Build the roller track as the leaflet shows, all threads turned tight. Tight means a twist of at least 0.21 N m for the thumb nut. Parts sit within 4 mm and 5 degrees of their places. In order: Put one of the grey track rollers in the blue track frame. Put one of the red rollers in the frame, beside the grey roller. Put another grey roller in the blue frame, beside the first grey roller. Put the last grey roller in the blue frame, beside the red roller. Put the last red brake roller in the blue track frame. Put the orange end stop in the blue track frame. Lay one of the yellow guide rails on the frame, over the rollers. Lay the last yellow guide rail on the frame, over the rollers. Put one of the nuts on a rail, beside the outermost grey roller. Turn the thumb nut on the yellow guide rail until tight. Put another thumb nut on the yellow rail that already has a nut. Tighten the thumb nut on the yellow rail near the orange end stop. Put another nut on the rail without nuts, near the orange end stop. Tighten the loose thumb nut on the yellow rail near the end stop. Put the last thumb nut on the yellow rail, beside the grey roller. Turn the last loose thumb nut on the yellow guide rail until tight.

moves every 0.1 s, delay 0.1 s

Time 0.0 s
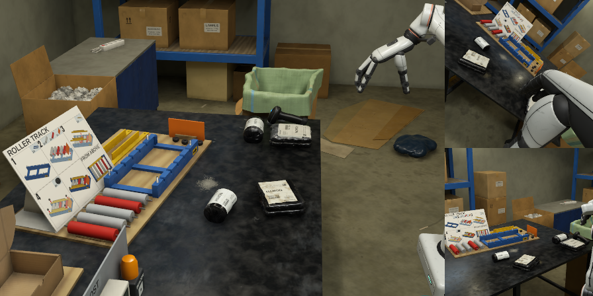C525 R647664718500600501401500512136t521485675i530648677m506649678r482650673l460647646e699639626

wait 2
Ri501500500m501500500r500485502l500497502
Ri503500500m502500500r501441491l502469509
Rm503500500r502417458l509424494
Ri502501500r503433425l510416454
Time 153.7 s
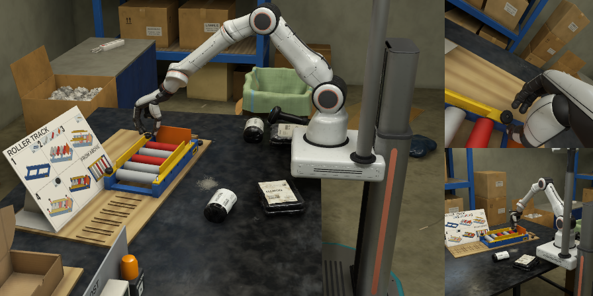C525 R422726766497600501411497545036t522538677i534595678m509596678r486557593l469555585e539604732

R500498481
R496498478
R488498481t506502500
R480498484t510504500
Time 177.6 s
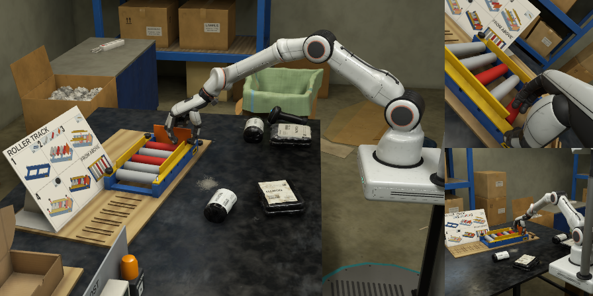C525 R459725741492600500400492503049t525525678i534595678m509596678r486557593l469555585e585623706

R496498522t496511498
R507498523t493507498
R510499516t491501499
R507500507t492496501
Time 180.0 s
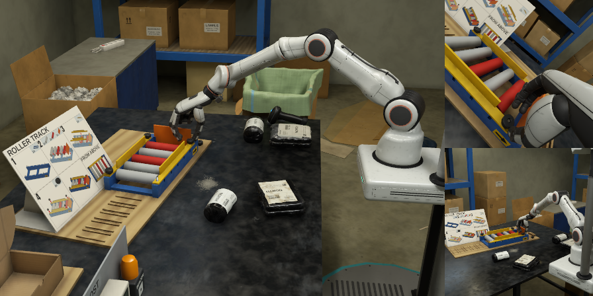C525 R465725748491600500400491503039t516535677i534595678m509596678r486557593l469555585e588621708

R488499478t508507499
R499499486t508511498
R517498498t505512498
R521498517t500503500
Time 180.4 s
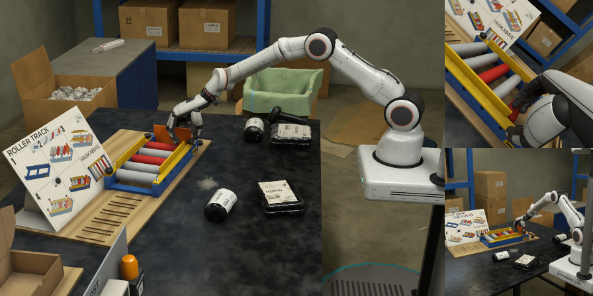C525 R463725740492600500400492503037t523537676i534595678m509596678r486557593l469555585e587619705

R510498532t498499501
R493500531t497497501
R480500516
R487499498
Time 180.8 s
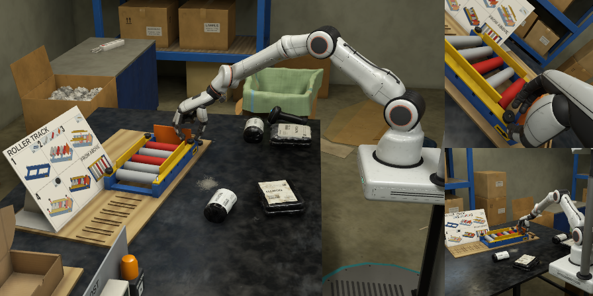C525 R467725750491600500400491503035t522539677i534595678m509596678r486557593l469555585e589621710

R503498486
R508498479
R504499476
R495499476t507501500
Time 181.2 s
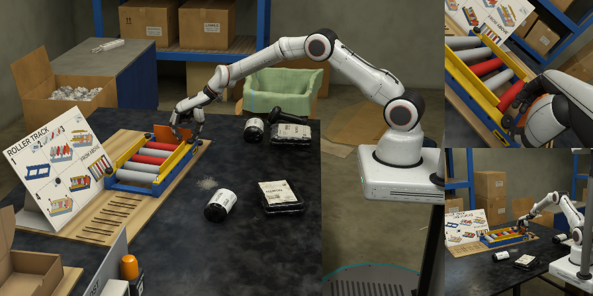C525 R465725748491600501400491503037t515537676i534595678m509596678r486557593l469555585e588621709

R489500476t511504500
R499501481t516508500
R516502490t521515500
R518501509t518516498
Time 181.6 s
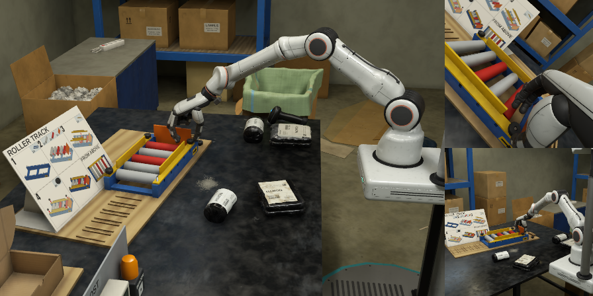C525 R464724742492600501400492503047t513527677i534595678m509596678r486557593l469555585e588619706

R510498531t501503499
R494499531t494498500
R480500518t493496501
R486499499t495497501
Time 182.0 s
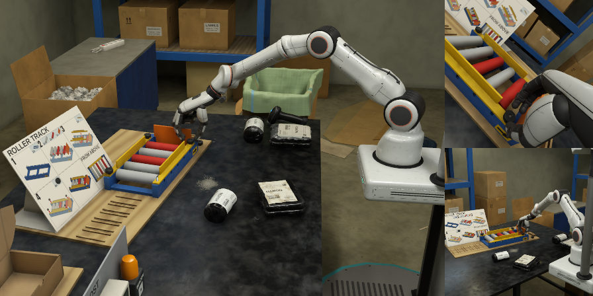C525 R467725750491600500400491503034t525540676i534595678m509596678r486557593l469555585e589620709

R502498486
R509497479t500501500
R504499476t503501500
R495500476t507501500
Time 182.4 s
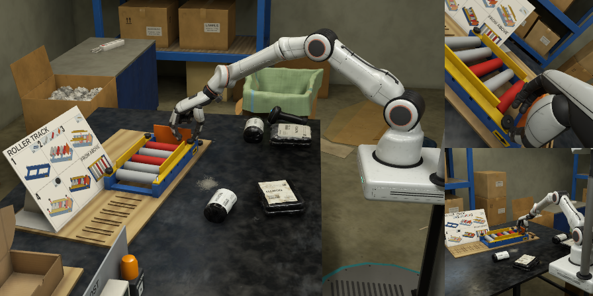C525 R465725748491600501400491503038t515536677i534595678m509596678r486557593l469555585e588621708

R489501477t510505500
R500500483t514510500
R516501491t520516499
R518500511t516517498
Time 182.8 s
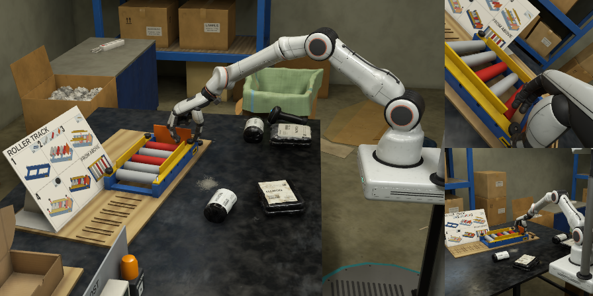C525 R464724742492600501400492503047t513527677i534595678m509596678r486557593l469555585e587619706

R510498532t501503499
R494499531t495497501
R480500518t493496501
R482500505
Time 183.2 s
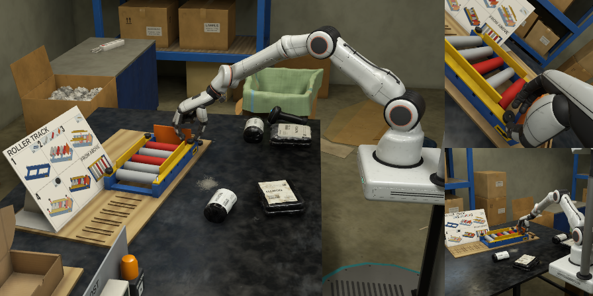C525 R467725750491600500400491503034t525540676i534595678m509596678r486557593l469555585e588621709

Rt498500500
hold
Rt501500500
hold
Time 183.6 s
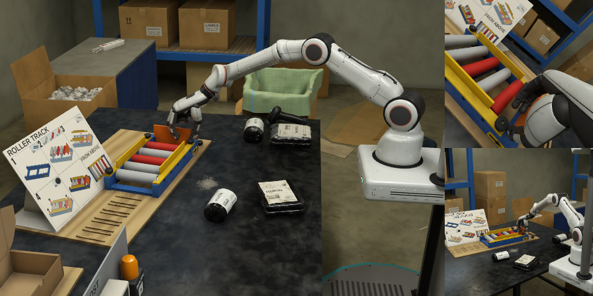C525 R462725752492600500400492503037t520537677i534595678m509596678r486557593l469555585e586625711

R505499493
R511498484
R510498479
R504499476
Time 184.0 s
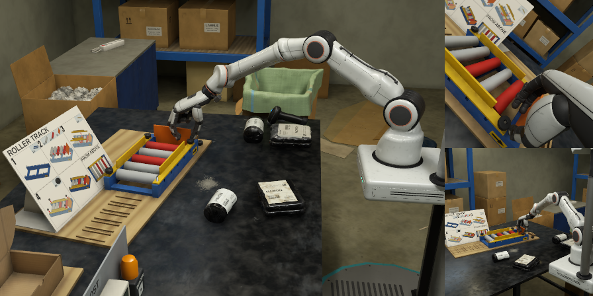C525 R464725750491600501400491503035t516539676i534595678m509596678r486557593l469555585e587622709

R495501476t509500500
R489502477t512503500
R500503484t516508500
R516504493t517514499
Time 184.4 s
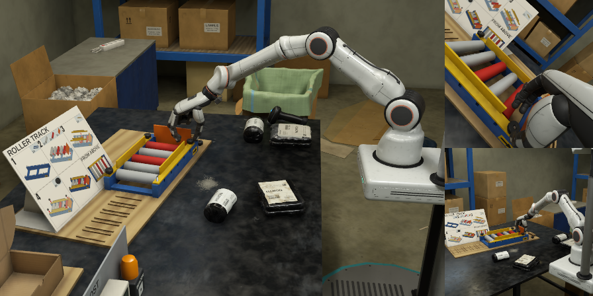C525 R463724743491600501400491503047t512527677i534595678m509596678r486557593l469555585e587620706

R519501515t505508499
R510497533t496500500
R493498532t494498500
R480500517
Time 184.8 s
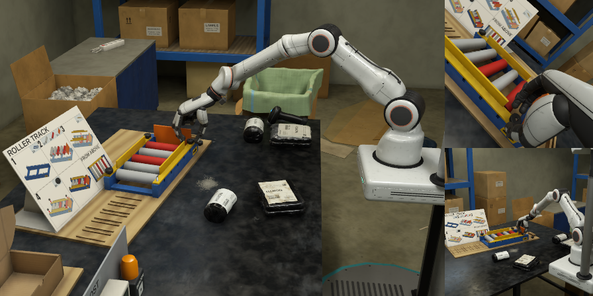C525 R468724747491600501400491503034t526540676i534595678m509596678r486557593l469555585e590618708

R487500499t498499500
R502499486
R508497479
R504499476t504501501
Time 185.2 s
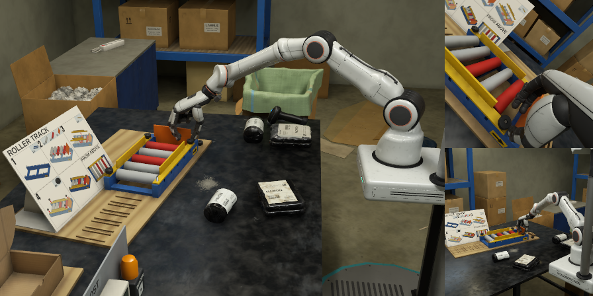C525 R464725750492600500400492503037t518537676i534595678m509596678r486557593l469555585e587622709

R495500476t508501501
R489502477t511504501
R498504491499497499500t515509500
R515508507499492499500t521515500
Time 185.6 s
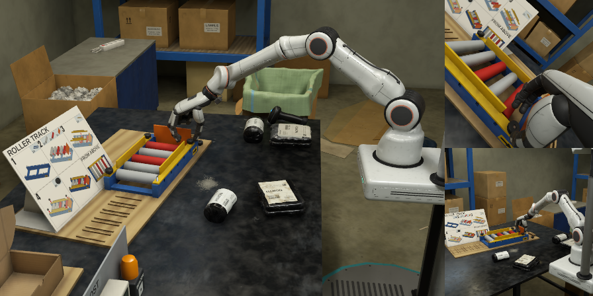C525 R463724743491600502400491503047t508527677i534595678m509596678r486557593l469555585e587620706

R517508510499489499500t522516499
R508505503499487499500t515511498
R501499500500486498500t500502499
R500498500500485498500t496500500
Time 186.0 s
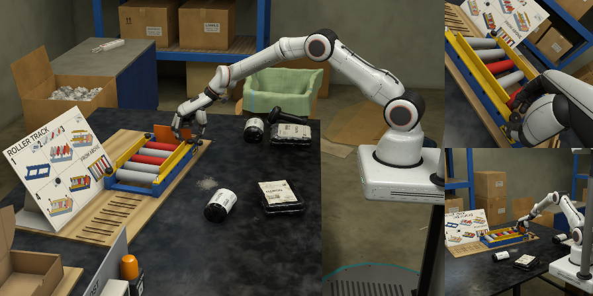C525 R468726745494600500401494487033t530541677i534595678m509596678r486557593l469555585e587622710

R500498500500485498500t494498500
R500498500500485498500t493499500
R500499500500484498500t493499500
R501499500500485498500t495499500
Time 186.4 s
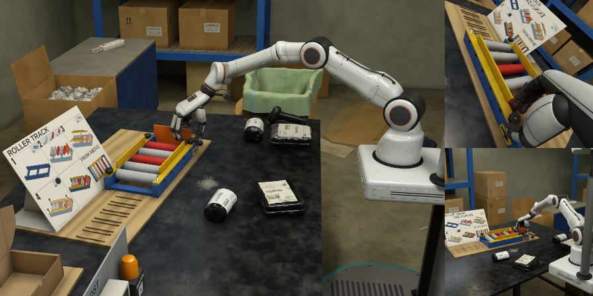C525 R467726746497600500406498465035t525539677i534595678m509596678r486557593l469555585e584631714

R501499500500490498500t496499500
Rt500499500
hold
hold
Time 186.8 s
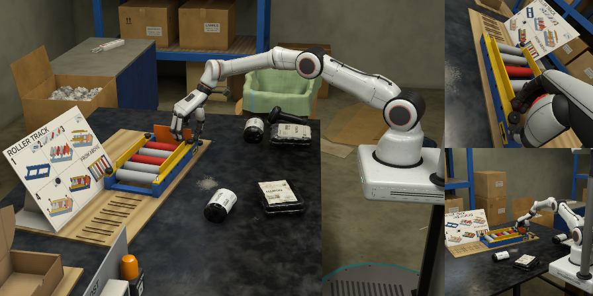C525 R468726746500600501413500451036t520538676i534595678m509596678r486557593l469555585e582639716

R502500498t501504500i500497500m500495499
R503500497t500505500i500496500m500494499
R503499498m500495500
Rt500499500i500495500m500496500
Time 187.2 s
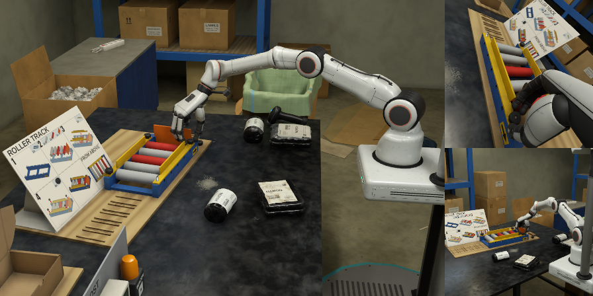C525 R468726746500600500412500452030t521541677i534594678m509591677r486557593l469555585e582638716

Rm500496500
R502500498500501500500i500494500m500495500
R502501498500507500500i500495500m500495500
R502500498500514500500i500495500m501500500
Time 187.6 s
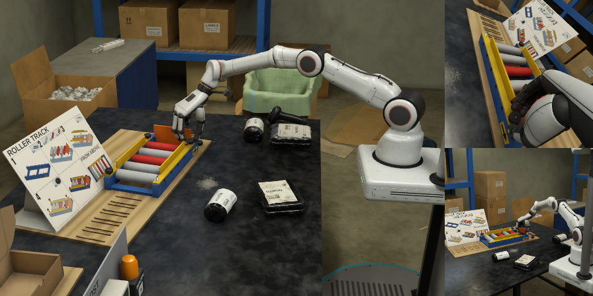C525 R468726746500600500411500454026t521540677i533588678m509586678r486557593l469555585e583637716

R502499499500517500500t500501500i500499500m500499500
R502500499500518500500t501508498i500497499m500496498r500501499l501500499
R502500499501518500500t502518495i499493497m499490496r500500496l501501496
R502500500501518500500t503527492i498488496m499486494r500500496
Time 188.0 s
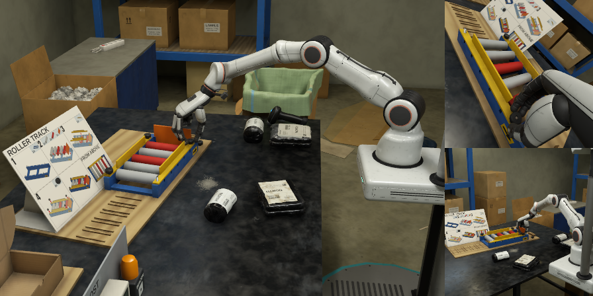C525 R468726745500600499403499478022t521542676i534585678m509586678r486557593l470555584e585628712

R502499500501519500500t504528491i498488496m499484493r500500496l501501496
R502499500501519499500t505525493i498490497r500500496l501501496
R502500501501518499500t506526492i498490496m499483493r500500496
R502500501501519499500t508527491i497489496m499482492r500501496l500501497
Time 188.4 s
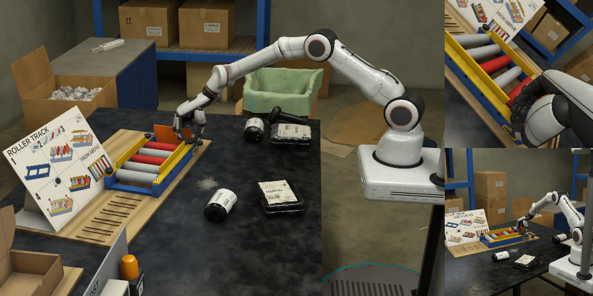C525 R468726745500600499400500505019t517544676i534583677m509587678r486557587l470557578e587621708

R503500501501519499500r500501496l500501497
R503500501501519500500t510527491r499501496l500501497
R503500501501518500500
R503500502501518499500t511526492m498481492r499502498l500501497
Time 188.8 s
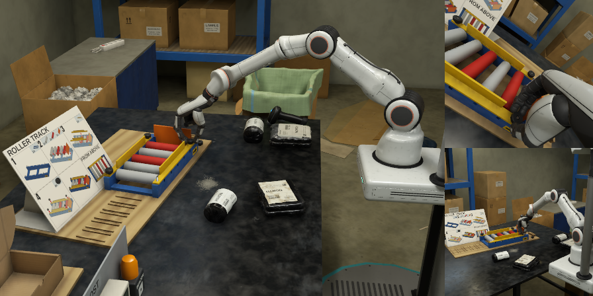C525 R468726745499600499405499532019t516545675i534583677m510588678r486558582l470558575e588617703

R503500502501514499500
R503500502501510499500t513526492r500502498
R503500502500508499500
R501499500500499500500
